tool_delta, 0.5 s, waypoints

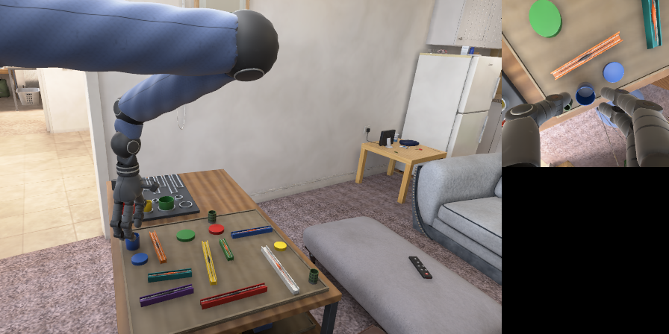R -328 540 861, -1 100 0, -11 0 -99, 50, tips 0 -37 177, 15 35 178, -15 35 178. Base. Camera 616, 2 35 94, 100 -5 0

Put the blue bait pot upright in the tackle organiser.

R498498511500501502499t500500500i500500500m500500500 B500500501
